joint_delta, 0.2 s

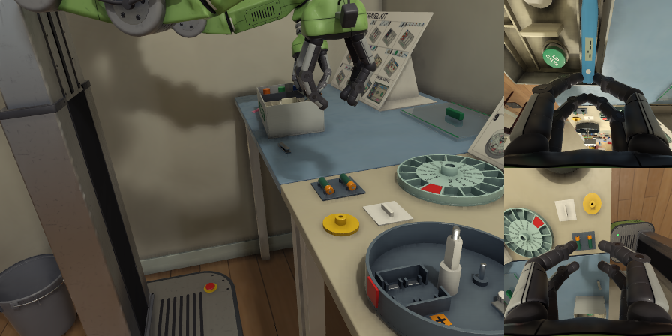R joints 22 -29 89 53 120 147 -77, 434 -338 995, 0 0 -100, -100 7 0, 30, tips 19 -23 147, 18 23 147, -18 23 146, -18 -23 147. L joints -8 -4 58 48 64 -124 -130, 520 45 915, -3 -36 -93, 100 -8 0, 12, tips 18 13 146, 18 -14 146, -18 -6 146, -18 4 146. Torso joints 778. Base. Camera 229 -894 1147, 10 91 -41, 98 -15 -11

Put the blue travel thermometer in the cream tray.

R500501500500500500500501t500500500i500500500m500500500r500499500 L500500499500499501499488t500490496i499513494m500512493r500488493 B500500500
